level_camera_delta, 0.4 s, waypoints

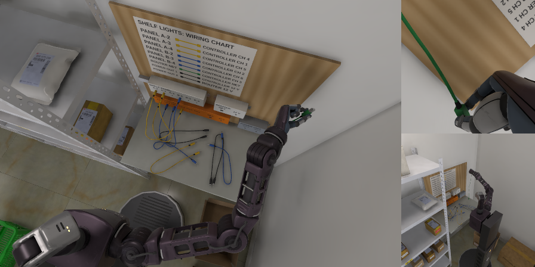R 322 581 268, 97 -4 22, -22 5 97, 2, tips 13 29 105, 13 48 106, 6 38 54, -9 36 48, -18 35 44. Base. Camera 1977, 1 94 33, 100 -1 0

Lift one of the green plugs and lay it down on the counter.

R463585430456491491498t502519493i504481492m500500500r499501500l500500500 B500500500
